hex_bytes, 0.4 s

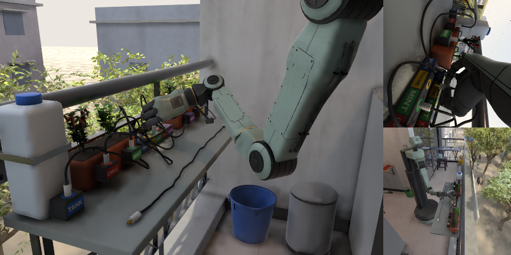R -156 282 1004, -77 48 42, -51 -7 -86, 0, tips 22 42 129, 29 67 132, 8 54 76, -14 52 68. Base. Camera 371, 0 28 96, 100 0 0

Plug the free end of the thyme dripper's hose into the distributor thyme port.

8177F484B79873F775FF77FA7C08287F783E82980080D7F28008007F2800800800
